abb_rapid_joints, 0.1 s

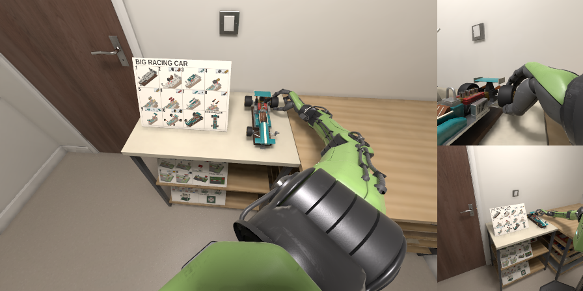R joints -1 63 37 44 99, 461 -687 66, 80 25 -55, 58 -54 60, 46, tips 10 16 124, 24 76 125, 6 78 125, -10 43 56. Torso joints 624. Base. Head -38 52. Camera 106 -49 573, 49 -38 -79, -61 -79 0
MoveAbsJ [-0.7,63.2,37.4,44.4,98.9], vmax, fine, tool0;
g_MoveTo 45.9;
Set_thumb [10.0,15.8,124.0];
Set_index [24.5,75.9,125.5];
Set_middle [6.4,77.7,124.9];
Set_ring [-10.0,42.7,56.2];
Set_torso [624.4];
Set_base [0.0,0.0,0.0];
Set_head [-37.9,52.1];

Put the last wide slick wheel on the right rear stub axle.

MoveAbsJ [-0.6,62.8,38.4,44.0,98.5], vmax, fine, tool0;
g_MoveTo 31.5;
Set_thumb [18.8,60.1,108.9];
Set_index [21.5,54.1,119.5];
Set_middle [5.7,54.9,118.1];
Set_ring [-9.9,41.9,56.7];
